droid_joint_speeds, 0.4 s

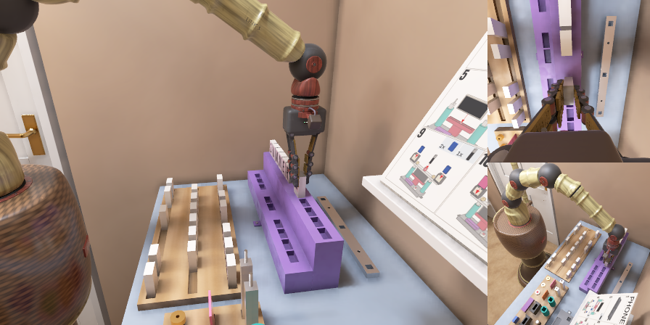R joints 8 39 21 65 1 55 -88, 743 -93 977, 0 1 -100, 98 -18 0, 17. Torso joints 274. Base. Camera 395 -714 1303, 28 88 -38, 95 -31 -2

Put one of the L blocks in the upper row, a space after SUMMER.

[0.00, 0.02, 0.02, 0.00, 0.00, -0.04, 0.00, 0.91, 0.000, 0.000, 0.000, 0.000]
